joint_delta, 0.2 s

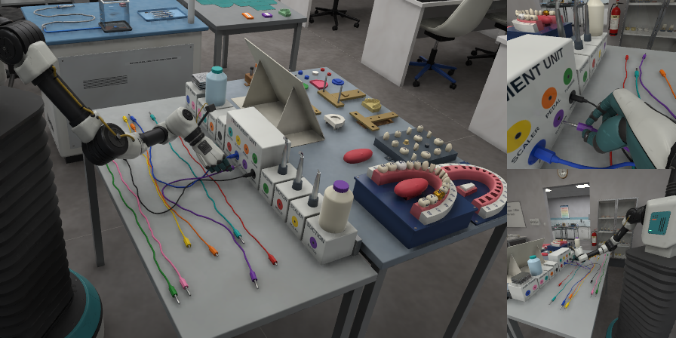R joints -4 41 77 -9 -79 150, 328 -667 52, 43 -41 -81, -70 -72 0, 1, tips 15 35 124, 16 57 125, 7 45 63, -10 44 56, -22 42 51. Torso joints 430. Base. Camera -1025 -1059 1022, 80 18 -57, 28 -96 9

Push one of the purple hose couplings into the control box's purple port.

R517496487501490493499t500509497i502491496m500500500r500500500l500500500
